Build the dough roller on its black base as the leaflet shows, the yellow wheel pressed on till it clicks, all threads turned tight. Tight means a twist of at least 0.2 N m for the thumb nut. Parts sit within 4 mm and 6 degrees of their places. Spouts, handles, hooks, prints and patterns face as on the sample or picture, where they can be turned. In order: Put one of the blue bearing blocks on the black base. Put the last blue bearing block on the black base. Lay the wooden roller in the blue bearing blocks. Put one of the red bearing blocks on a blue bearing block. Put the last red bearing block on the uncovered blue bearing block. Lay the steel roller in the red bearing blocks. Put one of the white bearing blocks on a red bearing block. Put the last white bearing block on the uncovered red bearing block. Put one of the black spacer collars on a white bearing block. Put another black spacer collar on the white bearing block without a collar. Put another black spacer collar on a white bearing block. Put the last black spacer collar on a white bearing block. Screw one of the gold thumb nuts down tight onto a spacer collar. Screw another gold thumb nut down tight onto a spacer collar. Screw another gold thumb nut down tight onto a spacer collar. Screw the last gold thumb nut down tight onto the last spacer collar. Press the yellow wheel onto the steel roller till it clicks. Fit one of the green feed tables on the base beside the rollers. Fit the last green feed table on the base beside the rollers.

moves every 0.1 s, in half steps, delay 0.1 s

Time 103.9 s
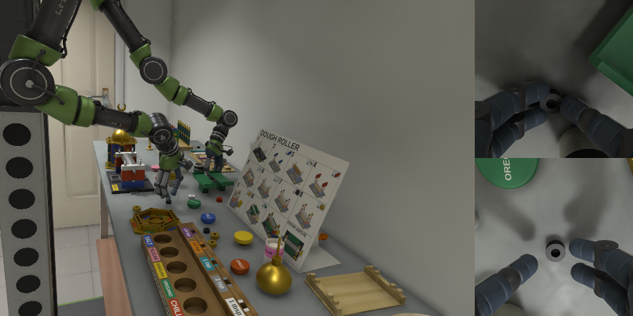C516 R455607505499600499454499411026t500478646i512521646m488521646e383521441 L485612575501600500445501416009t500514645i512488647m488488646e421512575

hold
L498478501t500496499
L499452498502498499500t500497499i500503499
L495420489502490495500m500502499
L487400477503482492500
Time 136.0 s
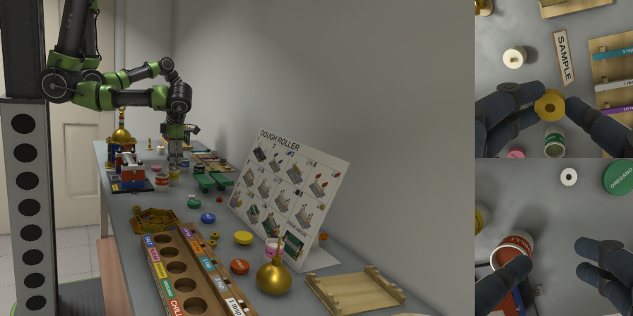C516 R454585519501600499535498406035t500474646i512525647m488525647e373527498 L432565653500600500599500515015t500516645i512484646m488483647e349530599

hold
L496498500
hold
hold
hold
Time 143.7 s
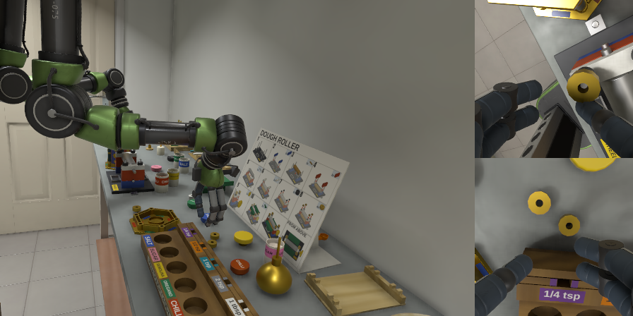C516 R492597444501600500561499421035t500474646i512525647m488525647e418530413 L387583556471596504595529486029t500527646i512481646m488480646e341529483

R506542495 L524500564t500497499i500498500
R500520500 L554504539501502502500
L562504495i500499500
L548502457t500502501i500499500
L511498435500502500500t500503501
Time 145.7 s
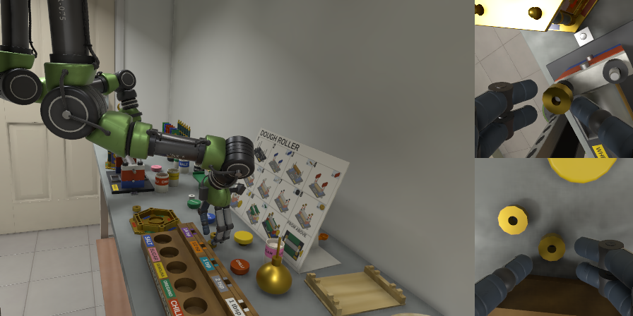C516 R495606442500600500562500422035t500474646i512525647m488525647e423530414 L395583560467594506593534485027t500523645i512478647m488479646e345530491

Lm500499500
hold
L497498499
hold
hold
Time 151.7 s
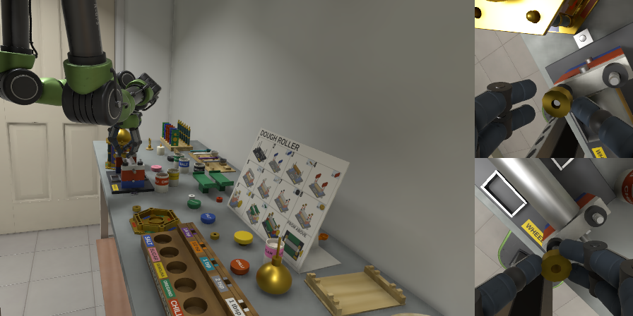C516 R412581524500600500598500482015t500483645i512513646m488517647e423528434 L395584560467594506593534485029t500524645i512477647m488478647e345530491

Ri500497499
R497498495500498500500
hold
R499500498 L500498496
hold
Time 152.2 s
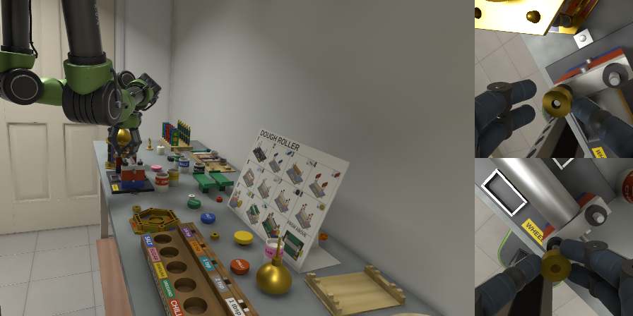C516 R412581524500600500599500483015t500483645i512513646m488517646e423528434 L395584560467594506593534485029t500524645i512477647m488478647e345530491

hold
hold
hold
R499502498497500499500 L482498475
R499506498 L461498459
R500510500497500499500 L437496470
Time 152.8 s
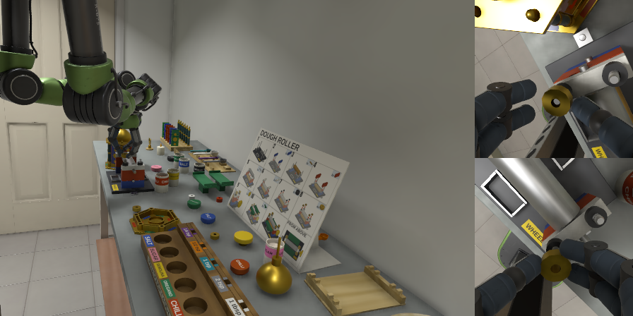C516 R412582524500600500599500483015t500483645i512513646m488517646e423528435 L394584559467594506593534485029t500524645i512477647m488478647e344530490

R501514497 L426496502
R499514498 L445496543t500497500
R500514500500502500500 L480498571t500497500
R500510500500510500500t500508497 L529500566
R502506499498524501500t500509496i500496498m500489496 L562504537
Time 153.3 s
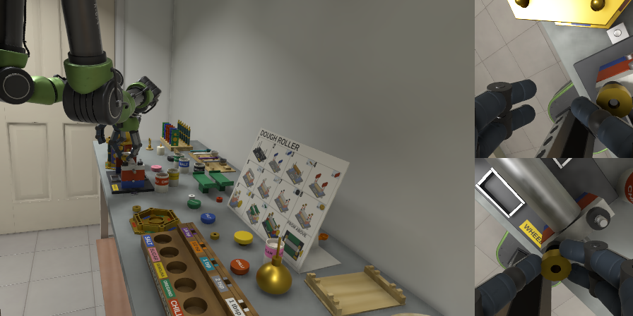C516 R412584524501600499598499483015t500483645i512513646m488517646e424528436 L383583561467594505593533484027t500522645i512477647m488478647e343529486

R501502497500552500500t500511496i500494498m500488496 L566502491t500502500
R502500495500580500500m500487495 L551500454
R502500495502602499500 L511498435
R502500495502610499500i500496499 L474498435
R500500496502596499500 L443498463t500499500
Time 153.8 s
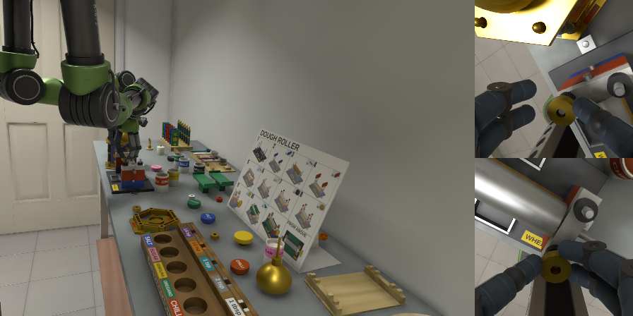C516 R412585524500600497584499445014t500483645i512512645m488517646e423529429 L394584561467594506593534485030t500525646i512477647m488478647e345530491

R498500496503572501500 L430496498
R498500496503542501500 L448496540t500495499
L481498567t500495499
L526500565t500497500
L556504538
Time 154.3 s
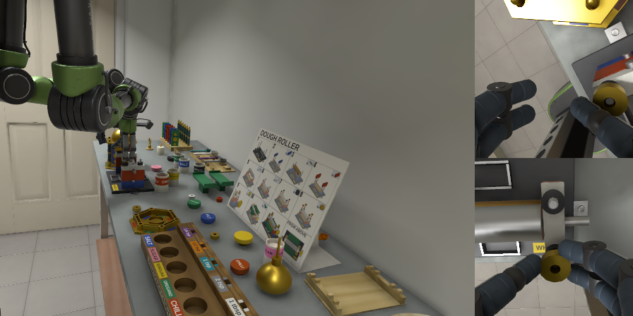C516 R413585524499600499549500413015t500483645i512512646m488517646e422530423 L384583561467594505593533484026t500521644i512477647m488478647e343529486

L562504495t500503501
L550502461t500505501
L530498455t500505501
L511498468
hold
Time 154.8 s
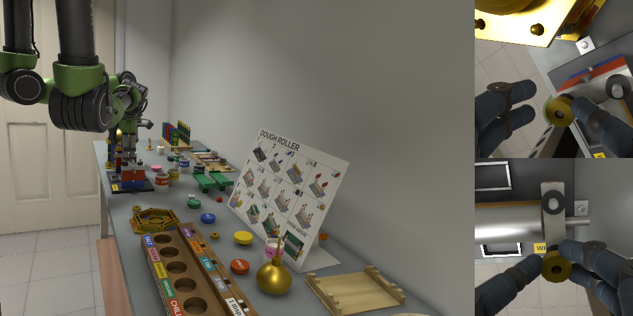C516 R413585524499600499548500412014t500484645i512512646m488517646e422530423 L395584562467594506593534485029t500524646i512477647m488478647e345530491

hold
Lt500499500
hold
hold
R496496495487500491500t500508497i500496499m500490497 L497500499503470488500t500499500i500501500
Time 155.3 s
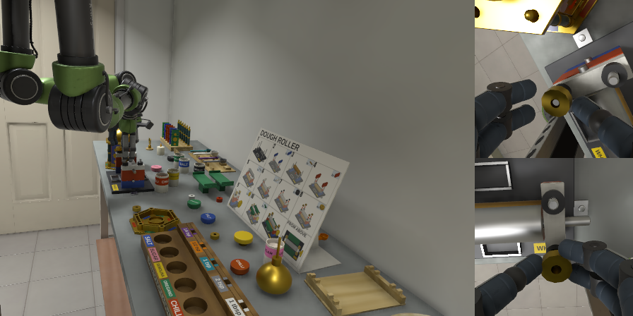C516 R413585524499600499548500412014t500483645i512512646m488517646e422530423 L395584560467594506593534485029t500524646i512477647m488478647e345530491

R497490495474498483500t500503499i500499499m500497499 L496504500508440474500t500495498i500504499m500504499
R516486497467490476500t500499500i500501500m500501500 L494506501510416464500t500499500i500501500m500501500
R539486495463482473500t500499500i500502500m500503500 L493506499511410462500t500496500i500504500m500503500
R552486475467474476500t500499499i500504500m500504500 L493506499511408462500t500501501i500504501m500504501
R544488453474472482500t500499499i500505500m500505500 L495506498511414462500t500501500i500505500m500504500
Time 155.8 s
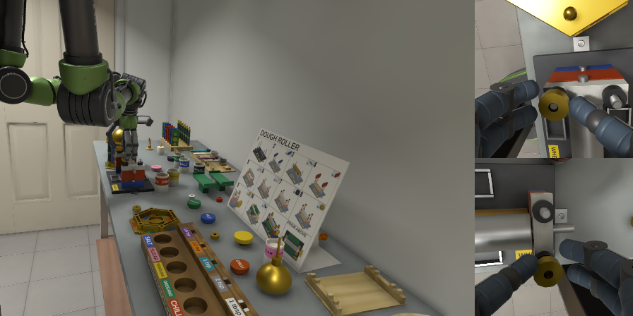C516 R416583524513597481552477418021t500478646i512513646m488519646e421528432 L394585561485599498594514531023t500521645i512481647m488480646e341529484

R512492437483470488500m500502500 L498502496510442473500i500505500m500505500
R475496439491468495500 L500500496506478484500i500506500m500501500
R445502468496468497500t500501500 L500498496502524495500i500505500
R436506506497468499500 L499500498502560499500t500495498i500503498m500505498
R455502546500468500500t500499500i500503500 L499500498500592500500t500483493i500512494m500514494
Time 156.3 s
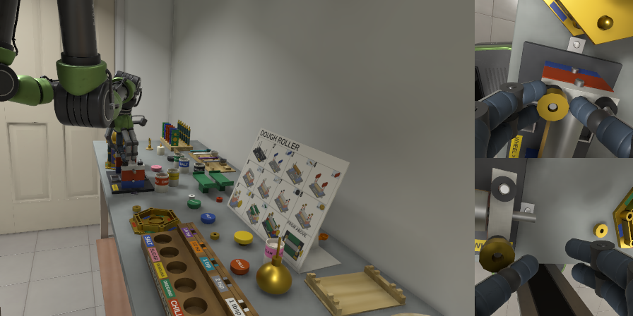C516 R415582514524594476566466433024t500479645i512518646m488522646e421529430 L394586560500600500585500552021t500522645i512486647m488482647e337527475

R483502563500470500500t500499500i500504500 L501500502500612500500t500471486i500522489m500523490
R521500559500480500500t500498501i500503501 L502500499500624500500t500471485i500522489m500521490
R552498540500490500500 L502498499502628499500t500469483i500524488m500523489
R566496500m500501500 L501498497501622497500t500467481i500526486m500526487
R561496465 L499496498499612498500t500466480i500528485m500527486
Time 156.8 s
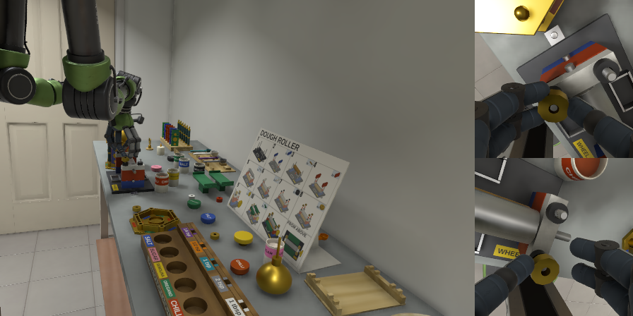C516 R416583525528594480576466445030t500475646i512522647m488522646e420526440 L394587560500600501596500472013t500518643i512488645m488486645e344529483

R526498437t500503499 L499496498500586500500
R485498430 L499496498500560500500t500474486i500522489m500521490
R448502451t500502499 L499496498500532500500t500490496i500508497m500507497
R432504488 L499496498500510500500t500501500i500499500m500499500
R446504530t500497501 L499498498498494501500t500502500i500498500m500498500
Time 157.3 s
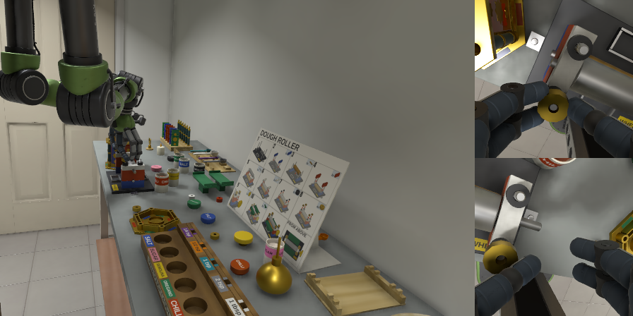C516 R417582516528594480576466445024t500481644i512522647m488522646e421529431 L394586560501600501571500430015t500518643i512487646m488486645e348530492

R473502559t500496502 L500498500498478501500
R513502560t500494502 L500500500498450501500
R549500548t500495502 L500500500500422500500
R566498504 L502500499500398500500
R561496465 L501498497500382500500
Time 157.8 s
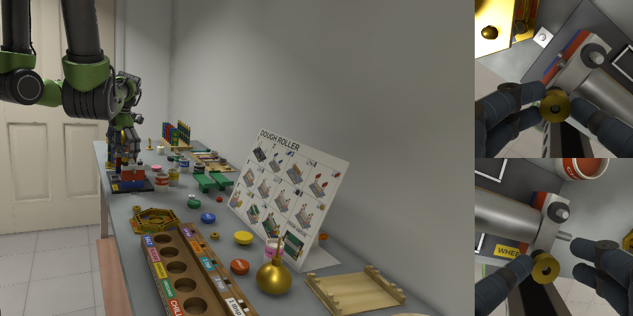C516 R416583525528594480576465445030t500475646i512522647m488522646e420526440 L394587560500600500589500455019t500521644i512485646m488484645e346530489

R525496435t500501499 L500496496502374499500
R484496428t500502499 L497496495502372499500t500504502i500503501m500498501
R446500450t500502499 L498496496502380499500
R430504489 L499496498503396496500t500503501i500499500
R445506533t500497501 L500498500503434496500t500486495i500510495m500511496
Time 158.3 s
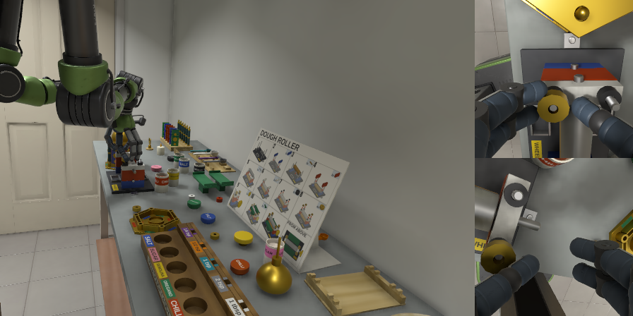C516 R417583515528594480576466445026t500479645i512522647m488522646e421529431 L394586560499600499591501542023t500524645i512486647m488481646e340527477

R474502561t500497501 L503500501502474499500t500471486i500522489m500523490
R516500561t500497501 L503500501500522500500t500469483i500525487m500525488
R548498546 L502500499501560502500t500477489i500520490m500518492
R565498502 L503498496500592500500t500477490i500520491m500519492
R560496463t500502499 L504498494502612499500t500475488i500516493m500523490
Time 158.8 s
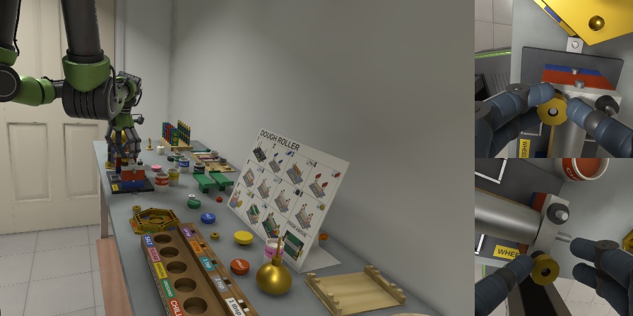C516 R416583525528594479576465445030t500475646i512522647m488522646e420526440 L394587561500600499591500541012t500517642i512492644m488485645e338527476

R525496435 L501498493502624499500t500472486i500518491m500526488
R484496428t500503499 L501498493501628497500t500469483i500521489m500529486
R447502452 L498498492499624498500t500469482i500522488m500530485
R429504489 L497498493499612498500t500469482i500522488m500531484
R442504532t500497501 L497498493499586498500
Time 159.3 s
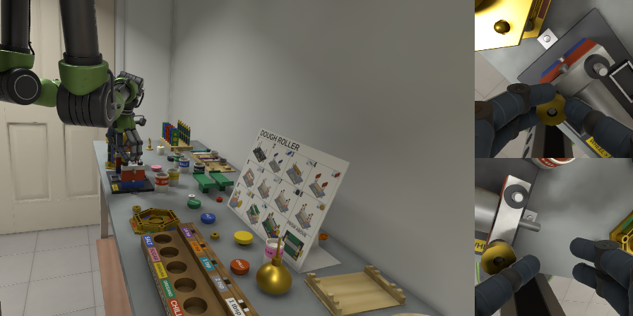C516 R417583515528594480576466445024t500481644i512522647m488522646e421529431 L395586561500600501590500456011t500516642i512493644m488484645e345529486

R470502558t500495502 L495498494497560499500
R511500561t500493502 L495498494498534501500
R550498549t500494502
R564498505 Li500520489
R558494464t500501500
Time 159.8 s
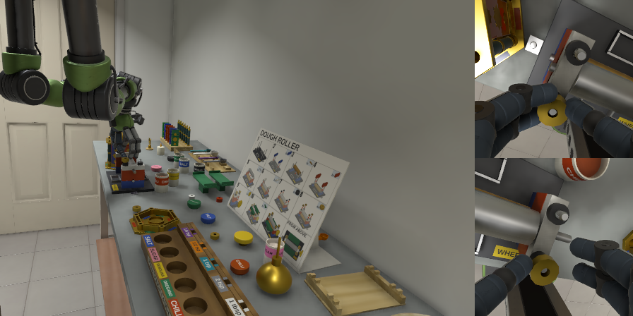C516 R416584525528594479576465445031t500474646i512522647m488522646e420526440 L395586561501600500570499429010t500517642i512495643m488484645e348530493

R522494434t500502499 Li500518490m500532483
R483496431t500503499
R447502452t500503499
R429504489
R442504532t500497501
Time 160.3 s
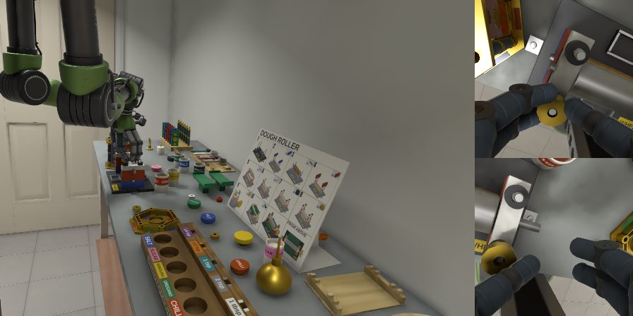C516 R417583515528594480576466444024t500481644i512522647m488522646e421529431 L395586561501600501570500429010t500516642i512494644m488484645e348530493

R465502556t500495502
R485500553t500493502
Rt500494502
Rt500497500
Rt500500499i500501500
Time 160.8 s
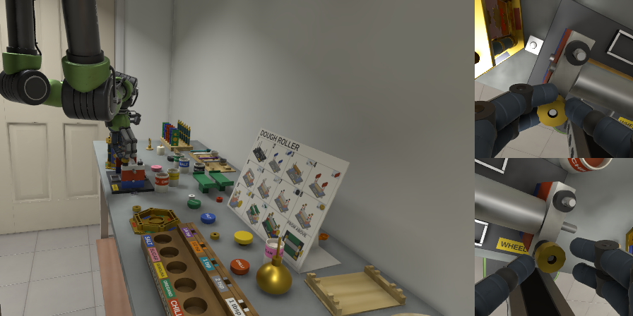C516 R412584524528594479576465445030t500475646i512522647m488522646e419527439 L395586561501600500570499429010t500517642i512495644m488484645e348530493

Rt500501500
Rt500502500
Li500517491m500533482
hold
R497498495
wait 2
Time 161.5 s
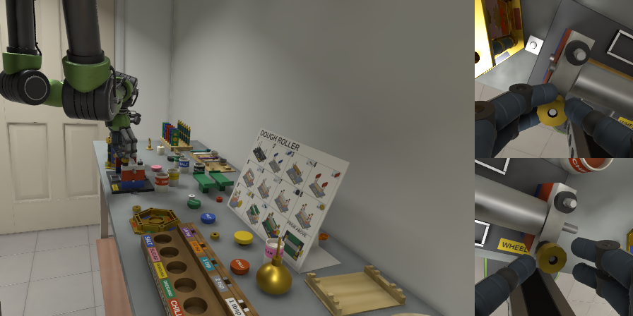C516 R411584524528594480576466445029t500476646i512522647m488522646e419527439 L395586561501600500570500429010t500517642i512494644m488484645e348530493

hold
R523498507 Lt500475488i500513494m500526488
R549498510 Lt500491497i500505498m500509497
R563496492 L492496493t500501500i500499500m500499500
R557496462 L492492493
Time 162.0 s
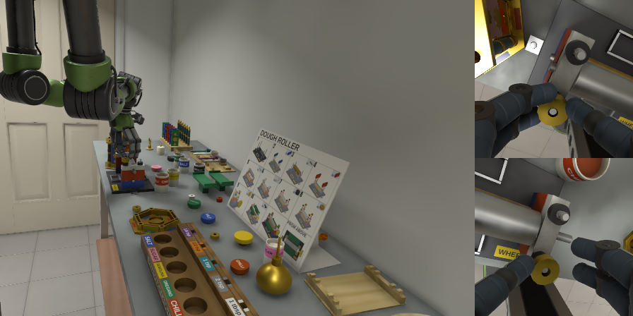C516 R416583525528594480576466445030t500475646i512522647m488522646e420526440 L395586561501600500570500429012t500518643i512494644m488484646e348530493

R525496435 L491474491501498502500t500500499i500499500m500499500
R486498427 L483454492504492505500t500500499i500498500m500498500
R447502450t500502500 L448446493511476510500t500504500i500491500m500494500
R430504487t500498501 L411452498519460517500t500506502i500485501
R444504531t500496501 L378472504520454524500t500504502m500495501
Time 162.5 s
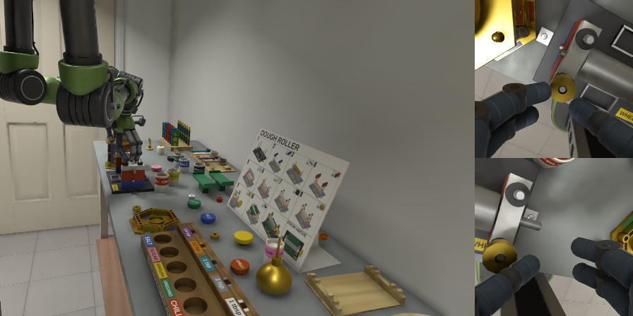C516 R416583515528594480576466445026t500479645i512522647m488522646e421529431 L390579560498600504575504434022t500522643i512487645m488479646e347530491

R473502559 L365488509518454529500m500497501
R516502561 L363500509513458532500t500501501i500496501
R549500543 L368502507510462531500
R564498501 L389502504508468527500m500499500
R559494461 L416500500508476521500
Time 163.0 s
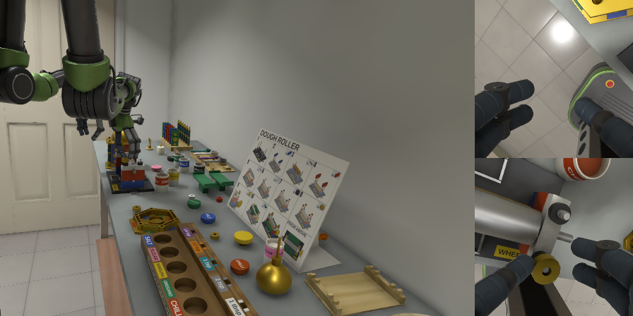C516 R416584525528594479576465445030t500475646i512522647m488522646e420526440 L362578563476597511588526461033t500526645i512476646m488476647e346528479

R524494433 L449500495
R484496428t500502500 L473500495503494507500
R447502454 L490498498
R430506493t500499500
R446504535t500498500
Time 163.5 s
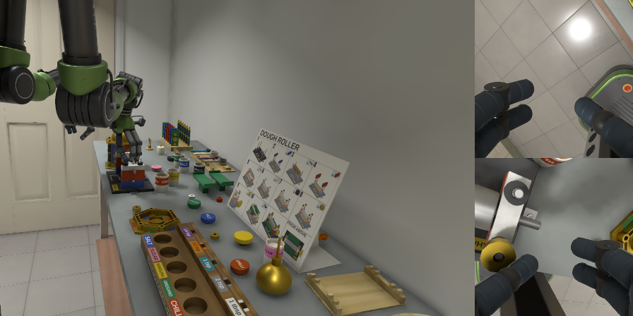C516 R416583515528594480576466445026t500479645i512522647m488522646e421529431 L353577562468594511589534469033t500526645i512475647m488475647e348528476

R468502559t500497500
R488500550
L502500499
hold
R501498497
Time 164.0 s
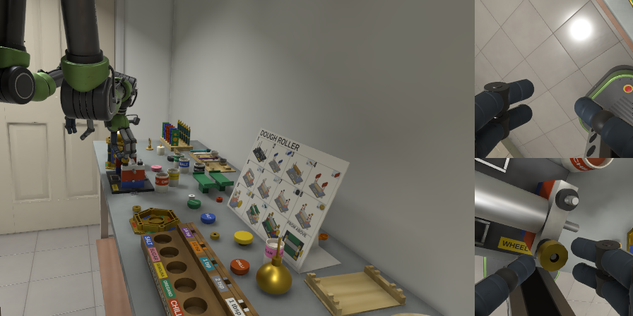C516 R411584524528594479576465445029t500476645i512522647m488522646e419527439 L353578563468594511589534469033t500526645i512475647m488475647e348528476

hold
hold
R527498510
R552498515
R565496493
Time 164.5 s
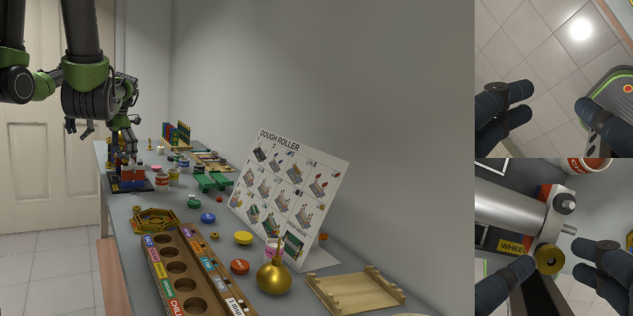C516 R413584524528594480576466445029t500476645i512522647m488522646e419526440 L353578563468594511589534469033t500526645i512475647m488475647e348528476

R561494460t500501500
R527496432
R485496425
R446500450
R430504491
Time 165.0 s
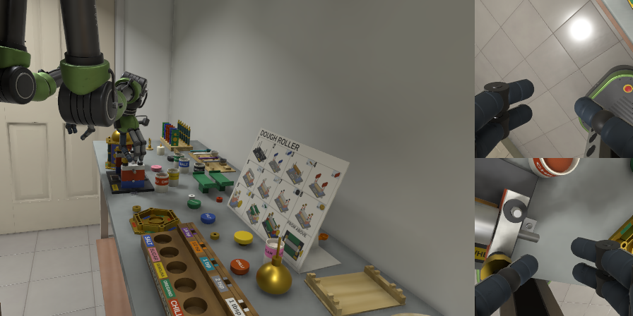C516 R420583516528594480576466445027t500478645i512522647m488522646e421528432 L353578563468594511589534469033t500526645i512475647m488475647e348528476

R445504537
R474502561
R515500559
R546498540
R563498501
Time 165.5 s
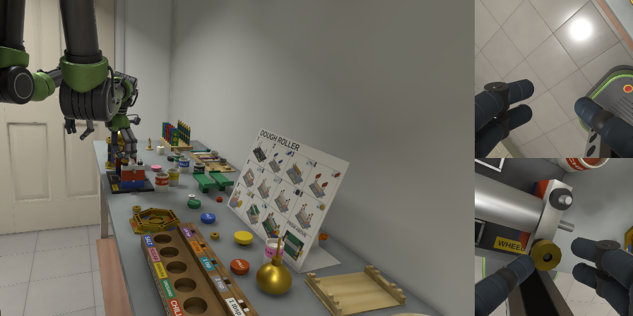C516 R413584524528594480576465445030t500476646i512522647m488522646e419527438 L353578563468594511589534469033t500526645i512475647m488475647e348528476

R558496464t500501500
R526496437
R486498429t500503500
R448502451
R432506488
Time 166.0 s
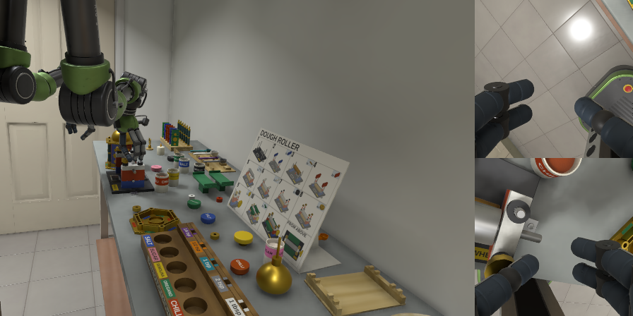C516 R419583517528594480576466444026t500480645i512522647m488522646e421528433 L354578563468594511589534469033t500526645i512475647m488475647e348528476

R446504530t500497501
R469502557t500496501
R490500549
Rt500497500
R502500508t500499500
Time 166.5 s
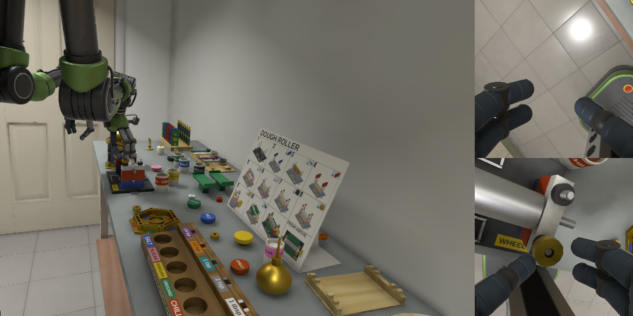C516 R411584523528594480576465445029t500476646i512522647m488522646e419527438 L353578563468594511589534469033t500526645i512475647m488475647e348528476

hold
Rt500501500
R498498496
R513498505
R538498515
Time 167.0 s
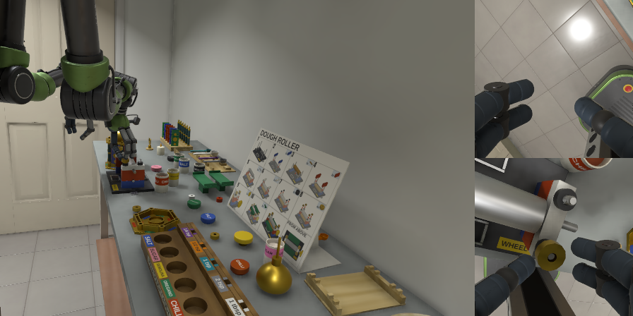C516 R411584523528594480576466445029t500476646i512522647m488522646e419527439 L353578563468594511589534469033t500526645i512475647m488475647e348528476

R558498506
R567496477
R545496446
R503496428t500501499
R462500438
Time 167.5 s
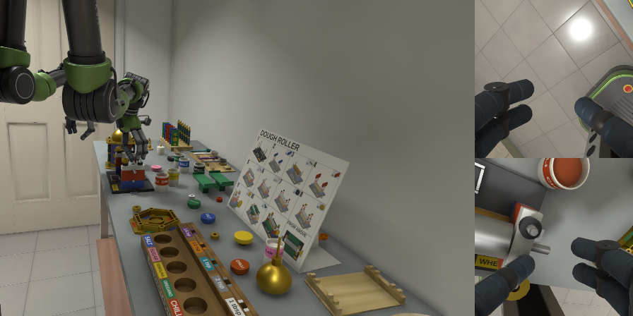C516 R422583521528594480576466444029t500476646i512522647m488522646e421527437 L353578563468594511589534469033t500526645i512475647m488475647e348528476

R433504470
R437506512505500506500
R460506547513500518500t500497501
R485508553516484530500
R501508535517458536500t500498501
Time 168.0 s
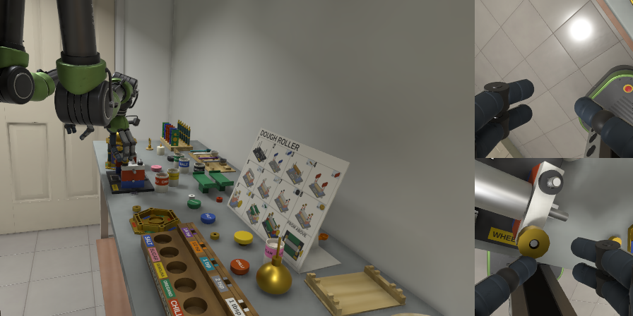C516 R411584520523596484578472444029t500477645i512522647m488522646e420528432 L353578563468594511589534469033t500526645i512475647m488475647e348528476

R506508513515434537500i500495500m500496501
R504506498514420535500
R500504496512432530500i500495500m500495500
Rt500501500i500495500m500494500
R497500499503500507500i500495500m500494500
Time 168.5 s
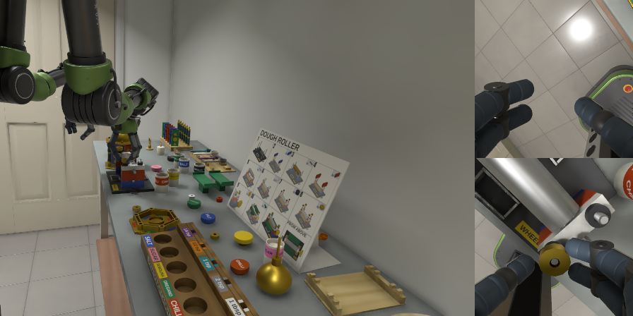C516 R412586523502600499599498483025t500475646i512518647m488518647e423528434 L353578563468594511589534469033t500526645i512475647m488475647e348528476

R500500500501534502500i500499500m500498500
R499500498500564500500t500510497i500492497m500493497
R499500498500586500500t500524490i500482492m500482492
R498500496500602500500t500534481i500473486m500472486
R498498496502608499500t500533479i500471484m500471484
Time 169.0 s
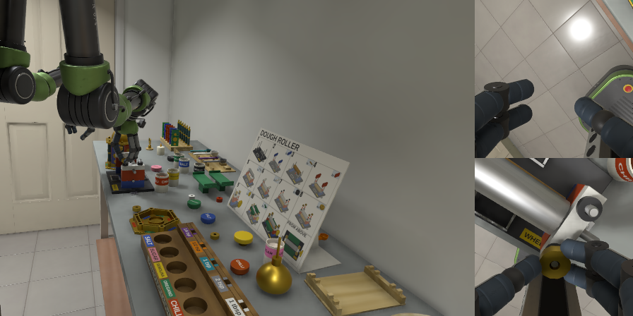C516 R412586523500600499587499451014t500483644i512513646m488514646e423529430 L353578563468594511589534469033t500526645i512475647m488475647e348528476

R498496496503606501500t500533479i500470484m500471484
R498496496503600501500t500533480
R498496496503584501500
R496496497503562501500
R496496497503540501500
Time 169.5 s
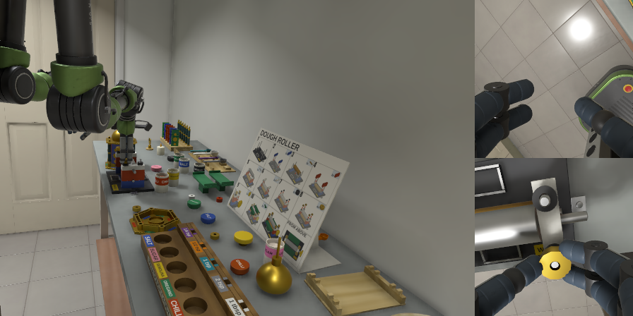C516 R412586523500600499535499406012t500484643i512513645m488513646e422530421 L353578563468594511589534469033t500526645i512475647m488475647e348528476

hold
R496496497502510499500
hold
hold
hold
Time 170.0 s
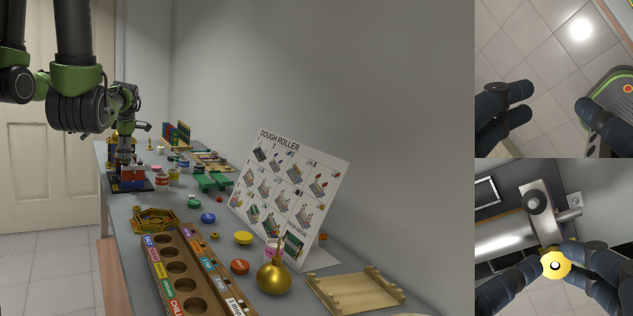C516 R412586524500600499523499403012t500484643i512513645m488513646e422530420 L353578563468594511589534469033t500526645i512475647m488475647e348528476

R498496496503498501500t500525486i500477489m500477489
R498496496503496501500t500509496i500492497m500492497
R496496497500490500500t500499500i500501500m500501500
R496496497500480500500t500499500i500502500m500502500
R496498497500458500500t500499500i500502500m500502500
R496498497500434500500
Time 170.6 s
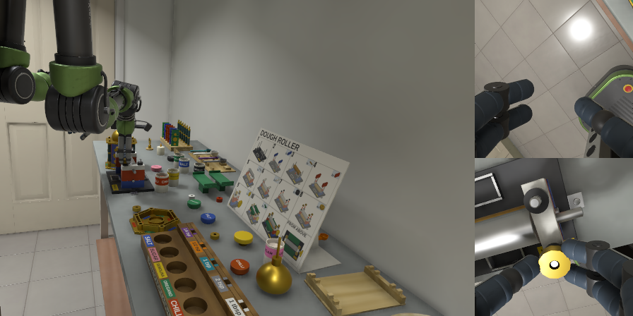C516 R412586523500600500528500404017t500481643i512515646m488515646e422530420 L353578563468594511589534469033t500526645i512475647m488475647e348528476

R499498498500414500500
R499498498501404502500t500496502i500501501m500497501
R499498498501406502500
R499498498501418502500m500496500
R498498501503448501500
